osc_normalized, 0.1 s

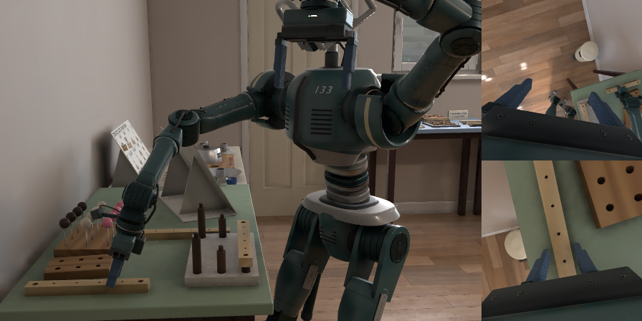R 635 -120 38, 27 -20 -94, -58 -82 0, 46. L 451 352 508, 20 8 -98, 42 -91 1, 110. Base. Camera 1102 1010 567, -59 -78 -21, -80 60 -2

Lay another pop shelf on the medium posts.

[-0.003, 0.000, -0.030, 0.000, 0.000, 0.000, 0.16, 0.000, 0.000, 0.000, 0.000, 0.000, 0.000, -1.00, 0.000, 0.000, 0.000]
